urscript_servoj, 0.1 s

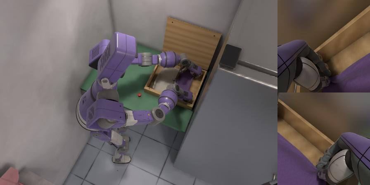R joints 71 -6 -90 53 20 -60 94, 546 126 33, 6 15 -99, 98 -19 3, 0, tips 15 41 123, 24 51 125, 6 53 124, -10 43 56. L joints 58 22 -22 39 45 -41 -35, 645 312 33, 11 13 -98, -93 36 -6, 0, tips 15 -41 123, 23 -54 125, 6 -53 124, -10 -43 56. Torso joints 511. Base. Camera 187 -711 1687, 1 48 -88, 100 -5 -2
servoj([1.2364, -0.1097, -1.5784, 0.9186, 0.3466, -1.0482, 1.6447]) # right
rq_move(255) # right
set_thumb([0.015, 0.041, 0.123]) # right
set_index([0.024, 0.051, 0.125]) # right
set_middle([0.006, 0.053, 0.124]) # right
set_ring([-0.010, 0.043, 0.056]) # right
servoj([1.0199, 0.3881, -0.3828, 0.6852, 0.7877, -0.7130, -0.6190]) # left
rq_move(255) # left
set_thumb([0.015, -0.041, 0.123]) # left
set_index([0.023, -0.054, 0.125]) # left
set_middle([0.006, -0.053, 0.124]) # left
set_ring([-0.010, -0.043, 0.056]) # left
set_torso([0.511])
set_base([0.000, 0.000, 0.0000])

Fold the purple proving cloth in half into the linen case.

servoj([1.2392, -0.1122, -1.5738, 0.8989, 0.3525, -1.0333, 1.6324]) # right
rq_move(235) # right
set_thumb([0.015, 0.034, 0.124]) # right
set_index([0.024, 0.060, 0.125]) # right
set_middle([0.006, 0.062, 0.125]) # right
set_ring([-0.010, 0.042, 0.062]) # right
servoj([1.0522, 0.3689, -0.3844, 0.6252, 0.8019, -0.6971, -0.6543]) # left
rq_move(233) # left
set_thumb([0.015, -0.034, 0.124]) # left
set_index([0.024, -0.061, 0.125]) # left
set_middle([0.006, -0.062, 0.125]) # left
set_ring([-0.010, -0.043, 0.063]) # left
